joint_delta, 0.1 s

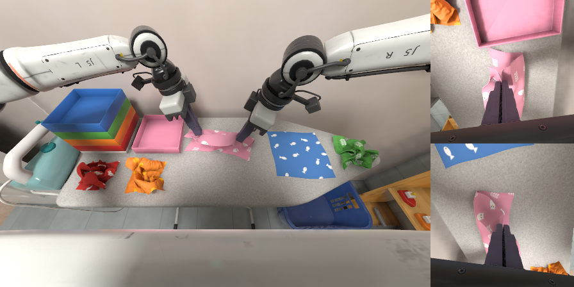R joints 117 36 -120 115 -76 54 3, 427 -83 975, 11 25 -96, -92 38 0, 2. L joints 91 34 -89 100 -82 77 -26, 455 60 974, -1 -27 -96, 100 -2 -1, 2. Torso joints 386. Base. Head 0 55. Camera 142 0 1344, 57 0 -82, 0 -100 0

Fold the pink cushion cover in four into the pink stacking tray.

R491509512470539530388499 L509501497514496509527498 B500500500 E500500
